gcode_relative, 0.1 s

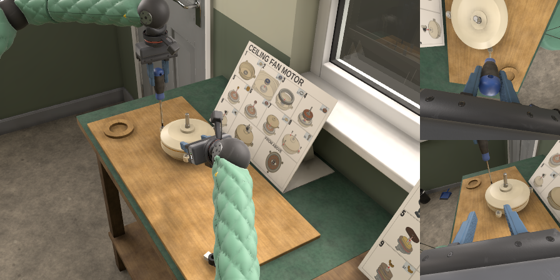R 736 -26 163, 2 91 -41, 100 -3 0, 52. L 753 226 227, 0 0 -100, -100 5 0, 32. Base. Camera 259 -941 936, 40 70 -60, 87 -50 0

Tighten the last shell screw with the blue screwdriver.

T2 G91 G1 X0.7 Y-1.1 Z0.0 A-0.1 B0.0 C-11.9 S23.0
